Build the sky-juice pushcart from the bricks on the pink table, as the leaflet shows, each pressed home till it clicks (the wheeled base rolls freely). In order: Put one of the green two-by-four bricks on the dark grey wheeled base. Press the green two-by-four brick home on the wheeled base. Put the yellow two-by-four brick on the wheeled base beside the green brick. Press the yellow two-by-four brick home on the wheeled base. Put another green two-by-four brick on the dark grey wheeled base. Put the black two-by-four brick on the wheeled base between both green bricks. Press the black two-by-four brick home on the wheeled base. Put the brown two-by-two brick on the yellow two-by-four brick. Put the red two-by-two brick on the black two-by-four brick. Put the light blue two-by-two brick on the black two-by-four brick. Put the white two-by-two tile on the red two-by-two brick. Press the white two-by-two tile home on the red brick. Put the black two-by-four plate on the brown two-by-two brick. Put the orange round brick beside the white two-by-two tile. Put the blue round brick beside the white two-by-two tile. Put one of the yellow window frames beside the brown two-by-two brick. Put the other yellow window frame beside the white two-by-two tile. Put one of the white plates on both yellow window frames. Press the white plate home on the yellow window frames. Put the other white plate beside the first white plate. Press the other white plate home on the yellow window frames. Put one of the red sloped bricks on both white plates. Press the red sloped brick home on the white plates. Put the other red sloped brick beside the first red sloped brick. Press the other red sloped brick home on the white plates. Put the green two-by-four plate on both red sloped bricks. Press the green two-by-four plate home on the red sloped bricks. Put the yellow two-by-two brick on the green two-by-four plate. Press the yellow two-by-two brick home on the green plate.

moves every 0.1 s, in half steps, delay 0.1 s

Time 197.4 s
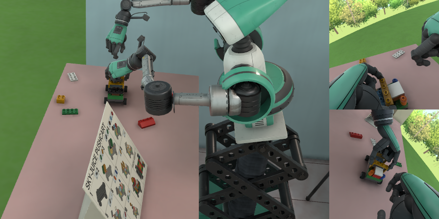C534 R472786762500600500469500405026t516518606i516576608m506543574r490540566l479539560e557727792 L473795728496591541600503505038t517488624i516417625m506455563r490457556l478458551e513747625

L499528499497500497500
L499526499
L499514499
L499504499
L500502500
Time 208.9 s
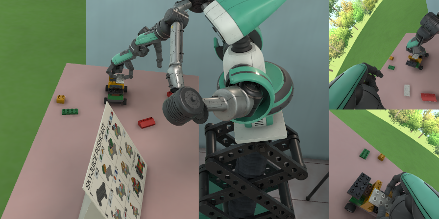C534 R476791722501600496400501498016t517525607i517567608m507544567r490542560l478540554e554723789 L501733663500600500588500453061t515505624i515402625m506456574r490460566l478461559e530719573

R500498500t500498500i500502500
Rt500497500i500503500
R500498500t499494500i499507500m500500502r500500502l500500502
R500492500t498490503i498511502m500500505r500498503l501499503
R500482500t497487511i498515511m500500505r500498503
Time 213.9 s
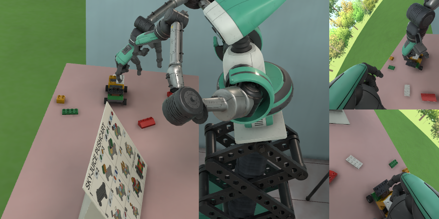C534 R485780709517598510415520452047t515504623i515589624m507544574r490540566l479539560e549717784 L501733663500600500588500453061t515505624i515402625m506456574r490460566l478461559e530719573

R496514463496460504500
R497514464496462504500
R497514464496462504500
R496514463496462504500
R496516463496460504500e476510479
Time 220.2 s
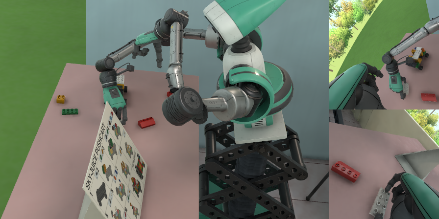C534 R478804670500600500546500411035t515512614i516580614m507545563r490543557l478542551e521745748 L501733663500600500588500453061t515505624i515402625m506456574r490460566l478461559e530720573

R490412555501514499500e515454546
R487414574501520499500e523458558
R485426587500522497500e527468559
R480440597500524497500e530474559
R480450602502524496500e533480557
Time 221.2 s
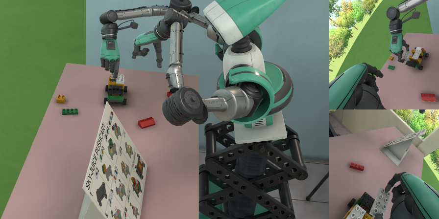C534 R470776711503600501513500401035t515512614i516580614m507545563r489543557l478542551e535732773 L501733663500600500588500453061t515505624i515402625m506456574r490460566l478461559e530720573

R493532536501510499500
R496528517
R498524510
R500516503
R500510500
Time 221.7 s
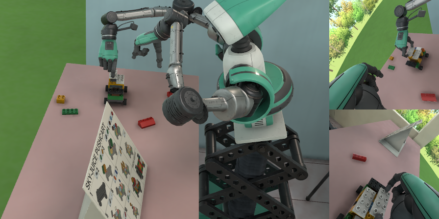C534 R468783720504600501505501400035t515512614i516580614m507545563r489543557l478542551e537735777 L501733663500600500588500453061t515505624i515402625m506456574r490460566l478461559e530719573

R500504500
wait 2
R501500499
hold
R499504501500502500500
R497512506501504499500t499507499m500500499r500500499
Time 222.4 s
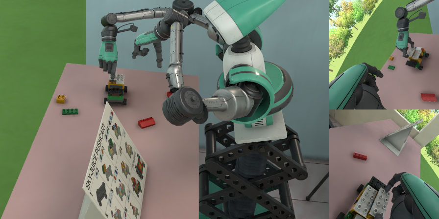C534 R468784720504600501505501400035t515512614i516580614m507545563r489543557l478542551e537735777 L501733663500600500588500453061t515505624i515402625m506456574r490460566l478461559e530719573

R495516507
R500516503
R501512501501500501500
R503510500
hold
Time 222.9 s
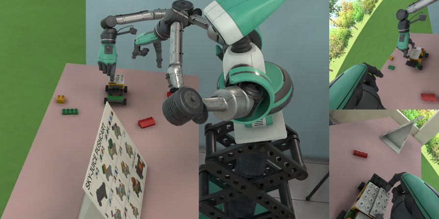C534 R468788721504600502503502400035t514512614i516580614m507545562r490543556l478542551e537737777 L501733663500600500588500453061t515505624i515402625m506456574r490460566l478461559e530719573

hold
hold
hold
Rt500506499i500495499
Rt500502500i500498500
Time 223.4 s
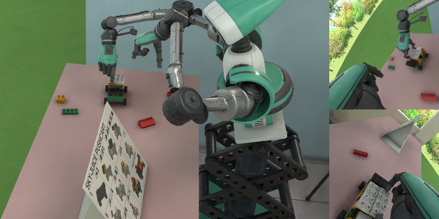C534 R468788721504600502503502400035t514512614i515580614m507545562r490543556l478542551e537737777 L501733663500600500588500453061t515505624i515402625m506456574r490460566l478461559e530719573

R500498500t500499501i500500501
Rt500498503i500501503
Rt500498504i500503504
Rt500497505i500503505
R500494500t500496506i500506508m500499502r500499501l500499501
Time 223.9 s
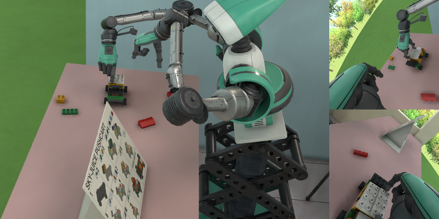C534 R468788721504600502503502400039t514510618i515582618m507545562r490543556l478542551e537737777 L501733663500600500588500453061t515505624i515402625m506456574r490460566l478461559e530719573

R500488500t496492506i500508507m500499506r500497503l500500503
R500476500t500494504i500508504m500498507r500498506l501499503
R500468503503500500500t503496501m500499507r500500505l501497504
R502470520513502502500t504498500m500500506r500500503l501498504
R504478540525502504500t501498500r500500502l500500503e508466506
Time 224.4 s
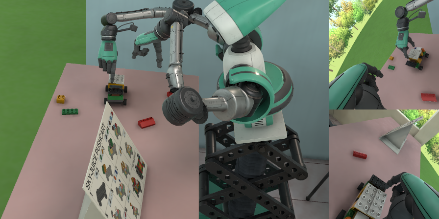C534 R468783722504600504503503400051t515502624i515593625m507543571r490541562l478539555e537736777 L501733663500600500588500453061t515505624i515402625m506456574r490460566l478461559e530719573

R505484553534502507500r500500502l500501503
R503486551534502507500r500500502l501500502
R503492533521500505500r500500502
R501496513508500500500r500500502l501500501
Rm500500501
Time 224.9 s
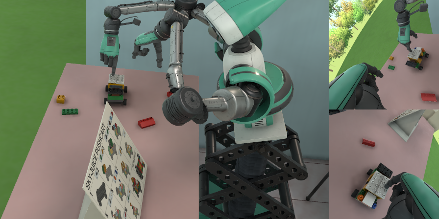C534 R468780733499597526501526403053t515500625i515593625m507543574r490540565l479539559e540729779 L501733663500600500588500453061t515505624i515402625m506456574r490460566l478461559e530719573

hold
hold
hold
R501506499
R501514499500498503500
R501524501
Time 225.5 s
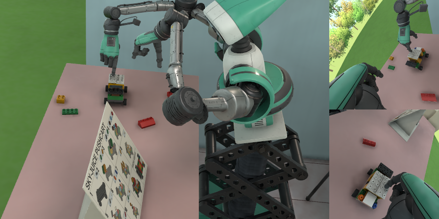C534 R468781733500597526501526403053t515500625i515593625m507543574r490540566l479539560e539729778 L501733663500600500588500453061t515505624i515402625m506456574r490460566l478461559e530719573

R500530506
R501532507
R500538508
R500538508
R498538510i500504500
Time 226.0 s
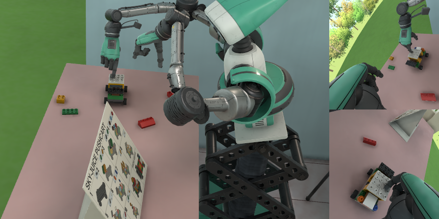C534 R468784733497597523502523403051t515500625i515590625m507543574r490540566l479539560e540731780 L502733662500600500588500453061t515505624i515402625m506456574r490460566l478461559e530719573

Ri501506500
R498534510i501507500
R498520507i501508500
R500504503i501508500
R500490500
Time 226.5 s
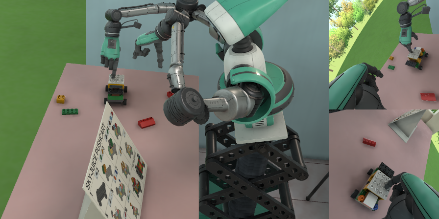C534 R468784733498598522502522402054t515500625i515594625m507543574r490540566l479539560e540732780 L501733662500600500588500453061t515505624i515402625m506456574r490460566l478461559e530720573

R500476497e496480493
R500476497i501500500e496478493
Ri500497500e500490497
Ri499496500
hold
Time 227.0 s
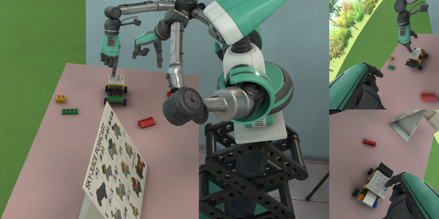C534 R468780733498597525502526403054t515500625i516596625m507543574r490540566l479539560e540729779 L501733663500600500588500453061t515505624i515402625m506456574r490460566l478461559e530720573

hold
hold
R501492499
R500486500
R500486500
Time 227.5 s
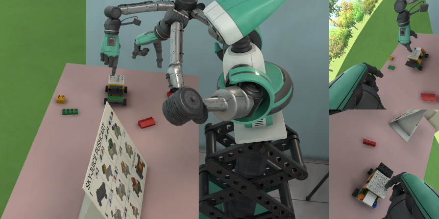C534 R468779733498597526502526403053t515500625i515594625m507543574r490540566l479539560e540729779 L501733663500600500588500453061t515505624i515402625m506456574r490460566l478461559e530719573

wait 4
Rt500497500i500503500
Rt500493500i500508500
Rt501490499i501510499
Rt501491498i501508498
hold
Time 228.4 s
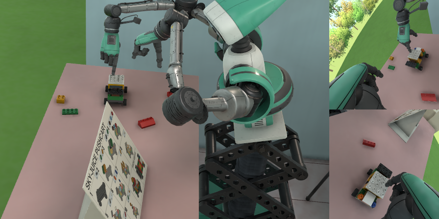C534 R468778733498597526502526403065t515493624i515602625m507543574r490540566l479539560e540729779 L501733663500600500588500453061t515505624i515402625m506456574r490460566l478461559e530719573

hold
Rt500499500i500503499
hold
hold
hold
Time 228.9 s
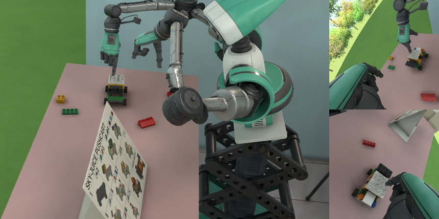C534 R468778733498597526502526403071t515487623i515604624m507543574r490540566l479539560e540729779 L501733663500600500588500453061t515505624i515402625m506456574r490460566l478461559e530719573

R501496501t500502501i500498501 L504506507500502500500
R500492503499502499500t500505501i500495501 L511512517500506500500
R501488510497504500500 L517524533500510500500
R503490521494508500500t500505501i500496501 L523534546500512500500
R505502550487516501500t500506501i500495501m500500499 L530548562500516500500
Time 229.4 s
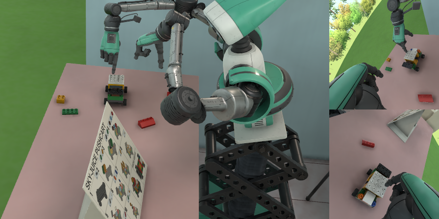C534 R468777734499597525500525403064t515492624i515600625m507543574r490540566l479539560e540728779 L503737667500600500586500449061t515505624i515402625m506456574r490460566l478461559e529720575

R506514578482524501500t500503500i500499500m499500500e548516543 L538558574500520500500
R510526597477530502500t500504501i500496501m500500499e559522549 L540568580500522500500
R511530598476530503500t499499500i499502500m500500501e557524545 L540570580500522500500
R509530584479526503500 L539570578500520500500
R507528567484522504500i500502499 L539570575501520499500
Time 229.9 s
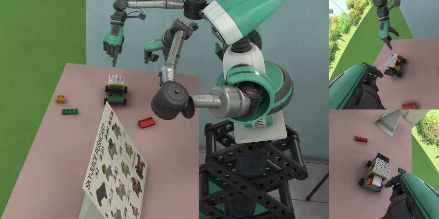C534 R470782754501600507478507403059t515497625i515597626m506543574r490540566l479539560e552733789 L512752686500600499576500435061t515505624i515402625m506456574r490460566l478461559e521723586

R504522545490516504500 L538572574503520500500e474522561
R503514530493510501500m500500499 L536572575503520500500e477522561
R502506514 L536574575501518501500
R501500504 L538572574500518500500
L536576572500520500500
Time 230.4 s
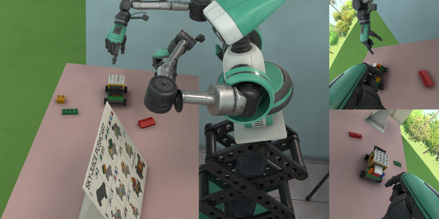C534 R471786762500600500469500405060t515496625i515598625m506543574r490540566l479539560e558736793 L522771705500600500564500423061t515505624i515402625m506456574r490460566l478461559e514729602

L536576572501520499500
L532578571503518500500
L531578567501518501500e498534564
L524572554501514501500e502530552
L517560536500510500500e503526536
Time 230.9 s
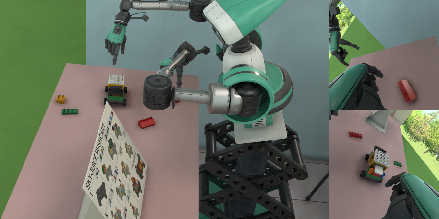C534 R471786762500600500469500405060t515496625i515598625m506543574r490540566l479539560e558736793 L531790723500600500550500413061t515505624i515402625m506456574r490460566l478461559e512738620

L508544520
L504530510501502501500
L501518504
L500510500
hold
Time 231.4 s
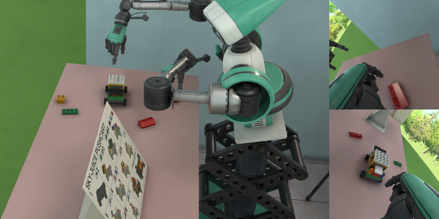C534 R471786762500600500469500405060t515496625i515598625m506543574r490540566l479539560e558736793 L533799727500600500547500412061t515505624i515402625m506456574r490460566l478461559e513743625

hold
hold
L503514500499502499500t500495500i500505500
L504530499
L504542499t500496500i500505500
L504540499t500496500i500505500
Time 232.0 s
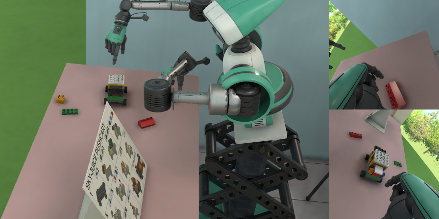C534 R471786762500600500469500405060t515496625i515598625m506543574r490540566l479539560e558736793 L534804727500600500546500411054t515500625i515406625m506456574r490460566l478461559e513745625

L503532500t500496500i500505500
L501522499t500496500i500505500
L500512500t500496500i500505500
Lt500496500i500505500
Lt500496500i500505500
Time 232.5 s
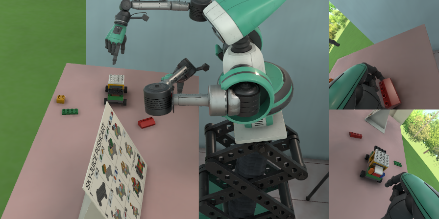C534 R471786762500600500469500405060t515496625i515598625m506543574r490540566l479539560e558736793 L534810727500600500546500411045t515495625i515414625m506456574r490460566l478461559e513749626

Lt500496500i500505500
Lt500501500i500501500
Lt500495500i500506500m500500499r500500499
Lt501487500i501512499m500500497r500500497l501500498
L500494500t501481499i501517498
L500484500m500500497r500500497l501499497e499486499
L497470500500498500500t501481498i502518498m500500497r500500497e497480497
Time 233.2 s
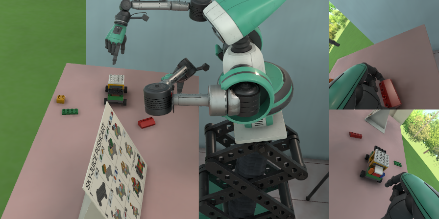C534 R471786762500600500469500405060t515496625i515598625m506543574r490540566l479539560e558736793 L534809727500600500546500411039t515492625i515419625m506456571r490460564l479461557e513749626

L492458500500496500500m500500497r500500497l501500498e497476497
L479450498500488500500m500500497r500500497l500500498e496476496
L460444498500478500500e496472496
L443446497500470500500t501482499m500500497r500499497l500500498
L434452498500466500500
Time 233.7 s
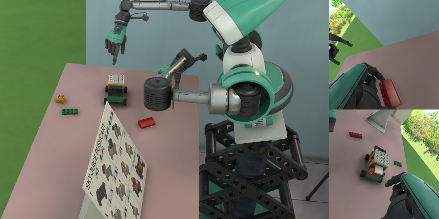C534 R471786762500600500469500405060t515496625i515598625m506543574r490540566l479539560e558736793 L528798727501600500556500417039t515491624i516418626m506456567r490460560l479460554e513744625

L428458498500462500500m500500497r500499498l500499498
L425462498500462500500
L425464498500462500500e501478510
L425466498499462501500m500499499r500499499l500499499
L424466496499462501500
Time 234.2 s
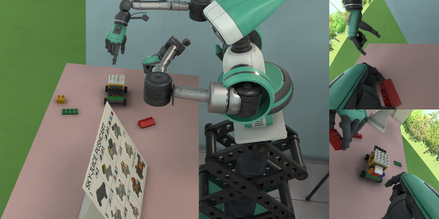C534 R471786762500600500469500405060t515496625i515598625m506543574r490540566l479539560e558736793 L510788726501600500579499439039t515491625i516418626m506456564r490459557l478459552e512739626

L422468498500462500500
L422470498501462501500r499499499
L425472498501462501500
L428474498500462503500e506480530
L425474498500462500500e507480531
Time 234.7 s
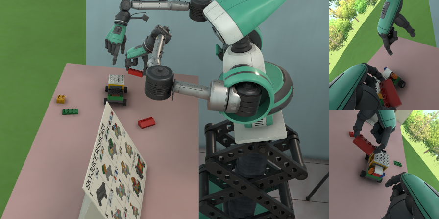C534 R471786762500600500469500405060t515496625i515598625m506543574r490540566l479539560e558736793 L490781725501600500595499468040t515491625i516418626m506455563r490458556l478458551e513736630

L428480498500462500500
L429486497500462500500
L443496497500470503500
L460506498500480503500
L479512500500488503500
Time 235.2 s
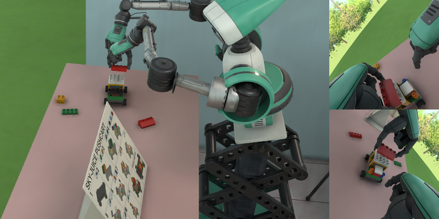C534 R471786762500600500469500405060t515496625i515598625m506543574r490540566l479539560e558736793 L473778725502600500600498498040t515491625i516418626m506455563r490458556l478458551e515733639

L490514501
L497514500500498500500
L499512499
hold
L500502500
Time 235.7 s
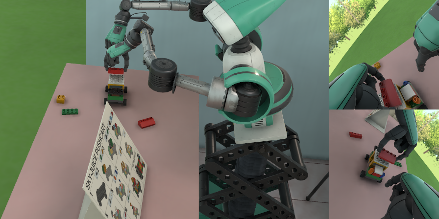C534 R471786762500600500469500405060t515496625i515598625m506543574r490540566l479539560e558736793 L471782725501600499600499502040t515491625i516418626m506455563r490458556l478458551e516735641

Lt503482498r500499500
hold
hold
L504508496501496501500
L506516492t500482499i501518498
